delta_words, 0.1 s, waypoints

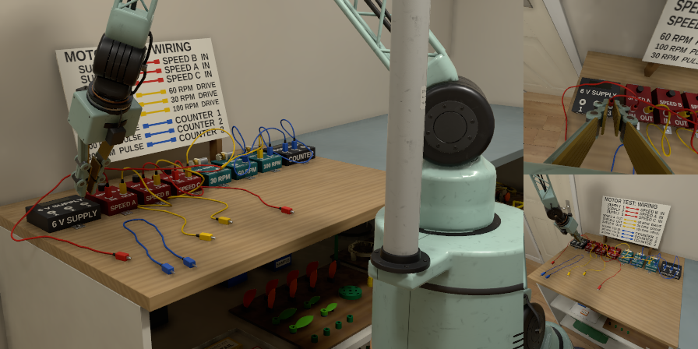R -401 402 1366, -37 85 38, 71 0 70, 12. Camera 489, -1 27 96, 100 2 0

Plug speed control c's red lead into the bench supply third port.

R right 1 down 4 tipnear 1 close 12
